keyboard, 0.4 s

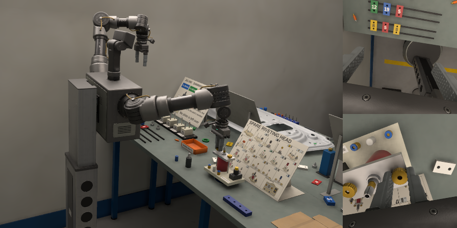R 312 814 1926, 0 100 0, -45 0 90, 23. L -157 499 2482, 0 100 0, 47 0 -88, 110. Base. Camera 961, 2 32 95, 100 -7 0

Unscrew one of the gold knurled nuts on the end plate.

R> q42 x5
